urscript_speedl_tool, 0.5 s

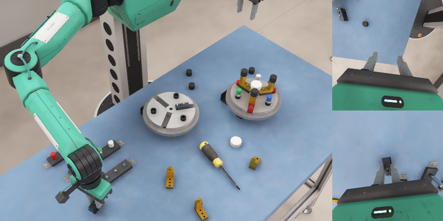R -215 1070 588, 0 100 0, -84 0 54, 18. L 310 918 1330, 0 100 0, -66 0 75, 56. Base. Camera 1116, 0 75 66, 100 0 0

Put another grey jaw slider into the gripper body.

speedl(in_tool([-0.250, -0.028, -0.075, 0.00, 0.01, -0.23]), a=5) # right
rq_move(255) # right
speedl(in_tool([0.000, 0.000, 0.000, 0.00, 0.00, 0.00]), a=5) # left
rq_move(126) # left
set_base([0.000, 0.000, 0.000])
